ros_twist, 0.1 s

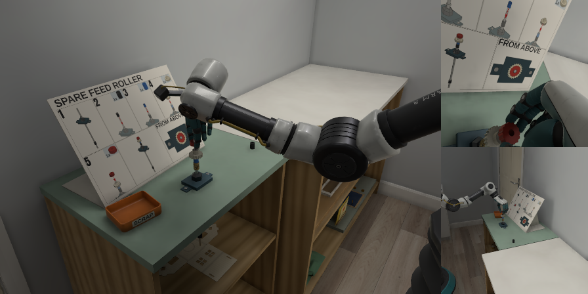R 580 -484 133, 0 0 -100, 43 -90 0, 21, tips 15 29 124, 22 66 125, 4 63 125, -13 59 122, -28 61 110. Base. Camera 376 288 524, 15 -88 -46, -99 -17 -1

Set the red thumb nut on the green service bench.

twist: {linear: {x: -0.009, y: -0.005, z: 0.083}, angular: {x: 0.00, y: 0.01, z: 0.09}}
gripper: {position: 0.006}
thumb: {thumb_x: 0.004, thumb_y: 0.011, thumb_z: 0.000}
index: {index_x: 0.000, index_y: 0.000, index_z: 0.000}
middle: {middle_x: 0.000, middle_y: 0.000, middle_z: 0.000}
ring: {ring_x: 0.000, ring_y: 0.000, ring_z: 0.000}
little: {little_x: 0.000, little_y: 0.000, little_z: 0.000}
cmd_vel: {linear: {x: 0.000, y: 0.000}, angular: {z: 0.00}}
